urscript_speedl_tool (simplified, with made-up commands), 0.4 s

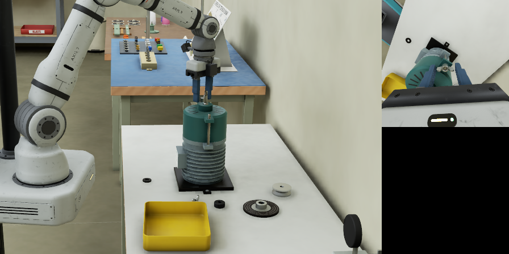R 52 559 1941, 0 100 0, 70 0 71, 43. Base. Camera 1531, 1 32 95, 100 -3 0

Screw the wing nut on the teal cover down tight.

speedl(in_tool([0.001, 0.000, 0.001, -0.01, 0.00, -2.07]), a=5)
rq_move(154)
set_base([0.000, 0.000, 0.000])
